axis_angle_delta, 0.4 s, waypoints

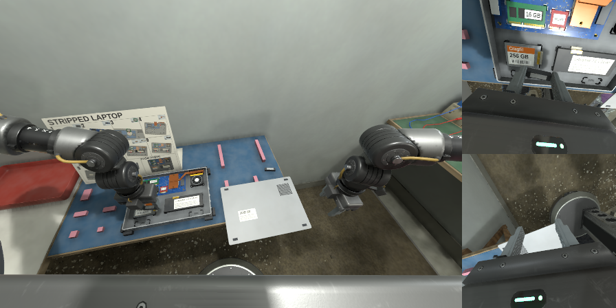R 358 -344 88, 0 0 -100, -100 -5 0, 62. L 355 297 72, 0 0 -100, 7 -100 0, 49. Base. Head 0 50. Camera 128 2 641, 64 0 -77, 0 -100 0

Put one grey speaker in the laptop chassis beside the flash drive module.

right position: -0.1 -0.1 0.0
left position: 0.0 -0.1 0.0; rotation: 0.95 -0.23 0.22 0.1; gripper: 3.7
base: 0.0 0.0 6.8
head: 0.0 -0.1
